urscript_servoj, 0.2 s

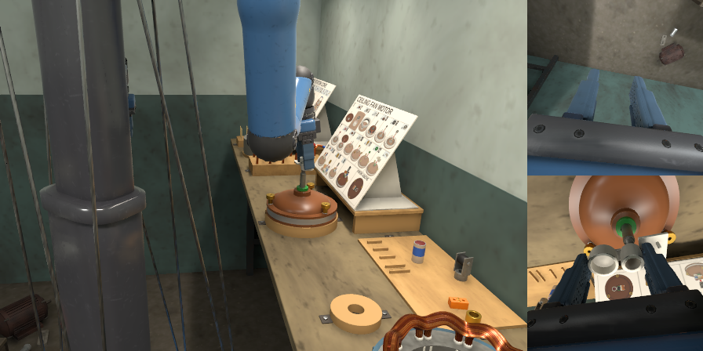R joints -18 7 105 -8 -109 65, 491 -119 189, 9 -10 -99, 76 65 0, 64. L joints 44 -7 126 1 -103 -2, 348 458 217, 19 18 -97, -67 74 1, 40. Torso joints 845. Base. Camera -520 -591 515, 81 49 -32, 52 -85 2
servoj([-0.3110, 0.1297, 1.8398, -0.1387, -1.8966, 1.1276]) # right
rq_move(80) # right
servoj([0.7744, -0.1201, 2.1905, 0.0143, -1.8000, -0.0284]) # left
rq_move(147) # left
set_torso([0.845])
set_base([0.000, 0.000, 0.0000])

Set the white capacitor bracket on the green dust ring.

servoj([-0.3164, 0.1324, 1.8281, -0.1393, -1.8886, 1.1337]) # right
rq_move(96) # right
servoj([0.7744, -0.1196, 2.1895, 0.0143, -1.7996, -0.0284]) # left
set_base([0.000, 0.000, 0.0002])
